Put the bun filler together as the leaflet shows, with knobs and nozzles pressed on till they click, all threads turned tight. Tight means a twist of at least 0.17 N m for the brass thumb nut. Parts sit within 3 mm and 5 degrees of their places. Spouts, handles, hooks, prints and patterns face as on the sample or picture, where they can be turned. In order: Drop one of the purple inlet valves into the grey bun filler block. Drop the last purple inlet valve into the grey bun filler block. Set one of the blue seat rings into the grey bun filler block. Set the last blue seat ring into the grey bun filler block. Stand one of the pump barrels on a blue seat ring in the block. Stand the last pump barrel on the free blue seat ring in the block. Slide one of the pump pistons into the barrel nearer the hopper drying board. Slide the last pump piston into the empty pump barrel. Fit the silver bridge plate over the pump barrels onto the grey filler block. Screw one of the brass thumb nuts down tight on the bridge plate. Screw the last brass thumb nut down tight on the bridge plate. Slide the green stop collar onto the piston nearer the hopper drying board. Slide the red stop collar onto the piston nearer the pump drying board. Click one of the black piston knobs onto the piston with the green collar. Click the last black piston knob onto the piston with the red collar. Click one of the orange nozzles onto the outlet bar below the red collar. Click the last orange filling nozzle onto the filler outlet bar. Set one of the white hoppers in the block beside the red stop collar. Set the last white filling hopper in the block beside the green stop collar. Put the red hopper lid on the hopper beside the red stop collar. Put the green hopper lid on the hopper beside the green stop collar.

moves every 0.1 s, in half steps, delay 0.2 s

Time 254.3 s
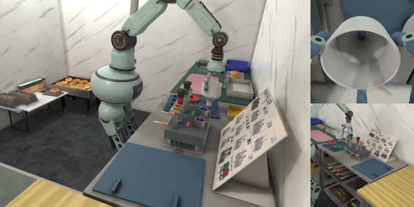C524 R581587519500600500573500568098t500440647i549527647m451527647e514476548

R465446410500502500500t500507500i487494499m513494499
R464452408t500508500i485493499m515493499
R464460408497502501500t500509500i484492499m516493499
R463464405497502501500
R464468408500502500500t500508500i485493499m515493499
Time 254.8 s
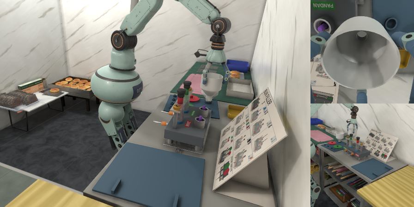C524 R572572495500600500575500567098t500441647i549527647m451527647e507474540

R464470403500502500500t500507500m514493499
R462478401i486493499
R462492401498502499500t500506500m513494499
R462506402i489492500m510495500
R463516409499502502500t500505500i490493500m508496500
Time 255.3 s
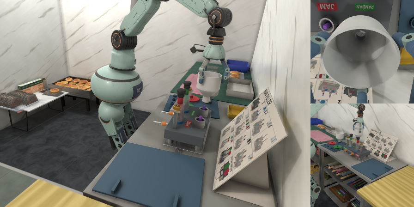C524 R561564468500600500576500566098t500440647i548528647m452527647e504479528

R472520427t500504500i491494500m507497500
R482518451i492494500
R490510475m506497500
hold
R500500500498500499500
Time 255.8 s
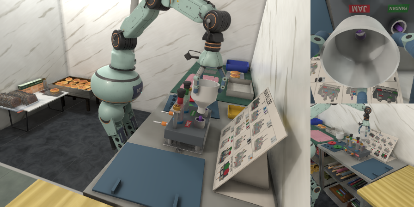C524 R553568449499600500576500565098t500439647i549527647m452527647e503488517

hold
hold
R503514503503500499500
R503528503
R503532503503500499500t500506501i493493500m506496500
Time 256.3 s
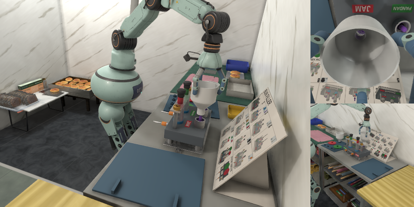C524 R553569449500600500576500565098t500439647i549527647m452527647e503488517

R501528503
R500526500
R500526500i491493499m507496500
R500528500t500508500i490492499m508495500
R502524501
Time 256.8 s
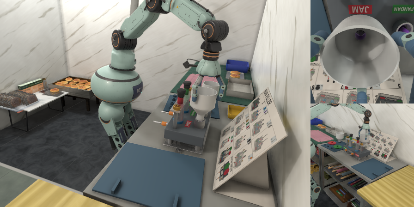C524 R554577449500600501576499565098t500438647i549526647m452526647e504491515

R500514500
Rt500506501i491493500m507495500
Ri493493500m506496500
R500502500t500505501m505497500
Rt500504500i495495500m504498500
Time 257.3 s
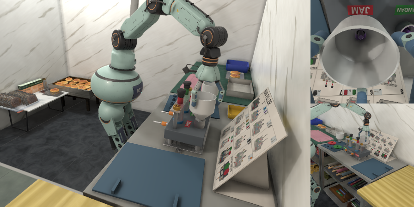C524 R554581449500600501576499565098t500438647i549526647m452526647e505492515

R500500500t500502500i498499500m501499500
R500498500t500499500i501501500m499500500
R500496500t500497500i502502500m497502500
R500492500t500495500i504502500m496502500
R500480500t500491499i510506500m489507500
R500466500t500496500i508506500m491506500
R500446500t500499500i505504500
R502430505t500502500i501502500
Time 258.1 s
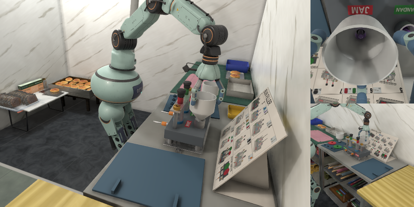C524 R554577449500600501576499565114t500431647i556530647m445530647e504490516

R513446539t500502500m500501500
R527474576
R533496595
R532508597
R532514597502502501500
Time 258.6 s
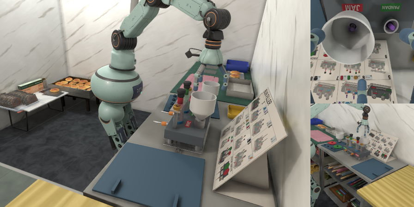C524 R559566463500600501576499565119t500432647i559534647m442534647e503480525

R532514597
R532514597500502500500
R531514599
R532512597
R532512597
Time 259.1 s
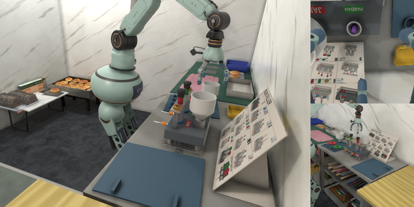C524 R567569487500600501577499563119t500432647i559534647m442534647e505473539

R534514598500502500500
R532514597
R532514597
R532516597
R532520593500500500500
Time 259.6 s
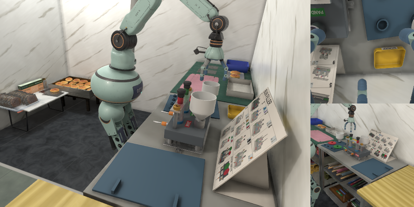C524 R576573514500600500578500563119t500432647i559534647m442534647e508470551

R531524595
R530530592500502500500
R531534588
R528538585
R527540583
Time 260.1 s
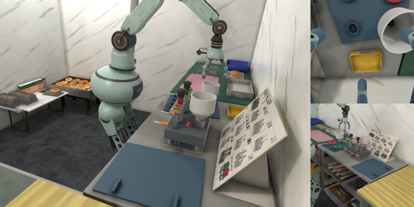C524 R584580540500600499579501562119t500432647i559534647m442534647e514472561

R521532563
R516522544
R508510520
R502504507
hold
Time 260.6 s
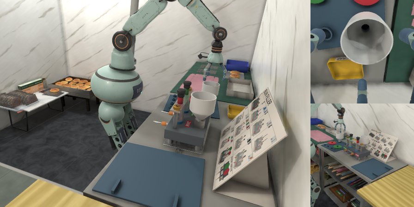C524 R590588557500600499579501562119t500432647i559534647m442534647e520476566

hold
R500520500
R500540500
R503552499
R503554499
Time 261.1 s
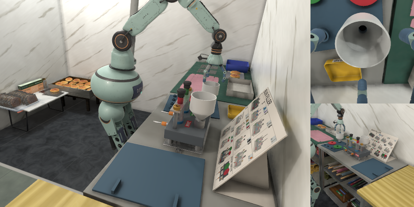C524 R590593558500600500579500562119t500432647i559534647m442534647e521478566

R502544501
R500532500
R500516500
R500504500
hold
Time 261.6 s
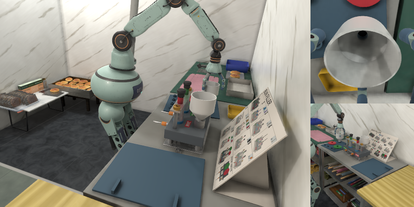C524 R591603558500600500579500562119t500432647i559534647m442534647e526483566

hold
R500500500t500512500i490495500m509494500
R500502500
Rt500508500i495498500m504497500
Rt500499500i497498500m503499500
Rt500504500i491495500m509495500
Rt500510500i485491500m516491500
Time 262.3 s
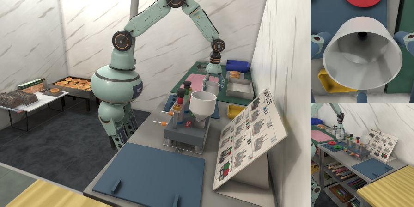C524 R591603558500600500579500562102t500442647i551530647m448529647e526483566

hold
Rt500513500i483491499m517491499
Rt500513499
hold
R500488500
R499474497
R496456488
